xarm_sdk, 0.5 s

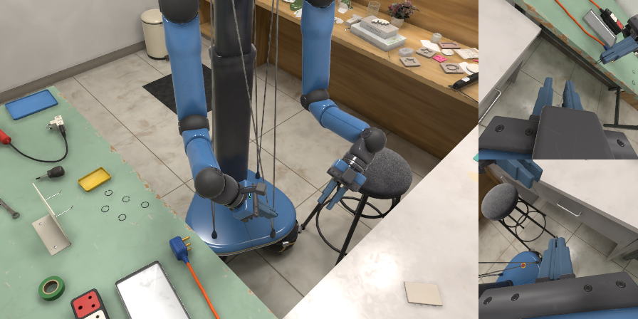R 548 -87 176, 11 72 -69, 95 -27 -14, 1. L 560 80 177, 38 -73 -57, -70 -63 34, 20. Base. Camera 1107 -368 1018, -66 22 -72, 29 96 2
right.set_servo_cartesian([548.4, -87.3, 175.9, -168.6, -45.7, 65.8])
right.set_gripper_position(7)
left.set_servo_cartesian([559.7, 80.0, 177.1, 148.8, -48.6, -23.6])
left.set_gripper_position(178)
base.move(0.0, 0.0, 0.0)

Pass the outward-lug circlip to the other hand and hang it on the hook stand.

right.set_servo_cartesian([555.5, -156.0, 171.1, -180.5, -31.0, 70.7])
right.set_gripper_position(3)
left.set_servo_cartesian([570.7, 60.7, 181.2, 167.9, -33.6, -29.1])
